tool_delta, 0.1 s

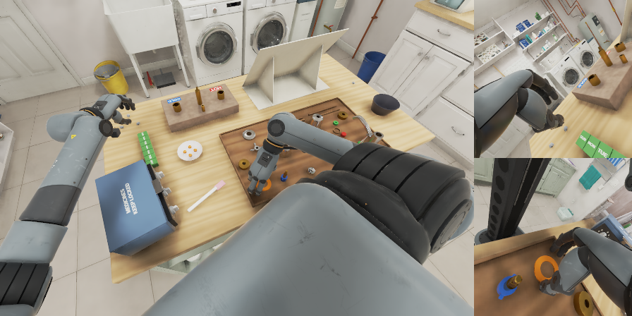R 88 607 298, 0 100 0, -59 0 -81, 61, tips 16 9 123, 27 86 124, 6 87 124, -13 40 66. L -389 484 511, 4 88 47, -8 47 -88, 32, tips 17 -23 124, 26 -71 125, 6 -71 124, -15 -71 121. Base. Head -40 57. Camera 634, 0 83 55, 100 0 0

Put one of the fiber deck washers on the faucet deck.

R500498512500500501511t501494501i500503501m500509501r500500500 L500499502500500500501t500500500i500500500m500501500r500500500 B500500500
